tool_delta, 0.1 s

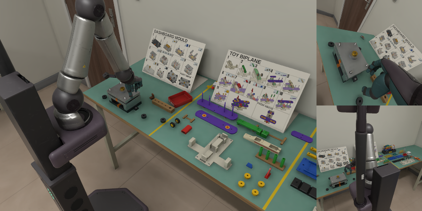R -200 804 1113, 0 100 3, 17 -3 99, 43, tips 15 19 124, 24 76 126, 6 77 125, -10 40 66, -21 39 60. Base. Camera 941, -5 63 78, 100 8 0

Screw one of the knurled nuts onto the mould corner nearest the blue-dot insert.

R454465542498498535499t500500500i500500500m500500500r500500500l501500499 B500500500
